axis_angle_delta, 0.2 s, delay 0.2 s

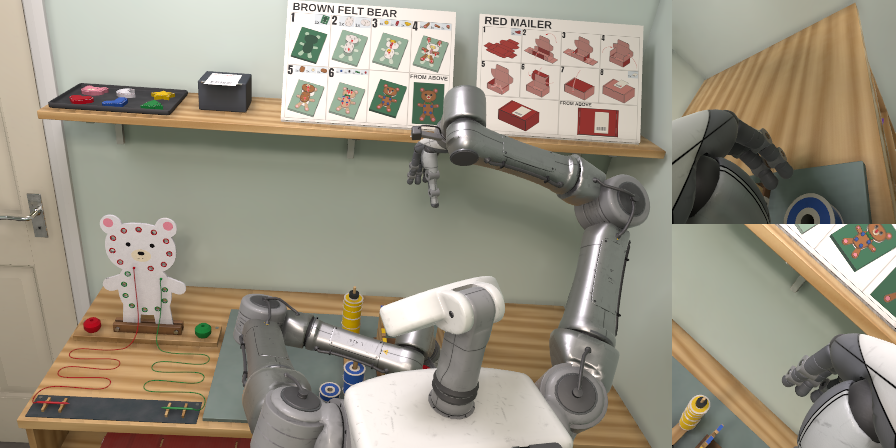R 533 -91 582, 0 0 -100, 100 0 0, 104, tips 9 -10 133, 25 112 135, 6 113 135, -11 113 131. L 440 -187 74, 0 0 -100, -35 94 0, 64, tips 12 -11 134, 26 -90 135, 6 -91 136, -11 -44 71. Base. Camera -527 322 1058, 87 -19 -46, -18 -98 7

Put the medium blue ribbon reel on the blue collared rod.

right position: 0.0 -0.1 0.0; rotation: 1.00 -0.06 -0.06 0.1; thumb: 0.0 0.0 0.0; middle: 0.0 0.0 0.0
left position: -0.1 0.0 -2.6; rotation: -0.58 0.66 0.49 0.1; gripper: 6.4; thumb: 0.0 0.1 0.0; index: 0.0 0.0 0.0; middle: 0.0 0.0 0.0; ring: 0.0 0.0 0.0
base: 0.0 0.0 0.0
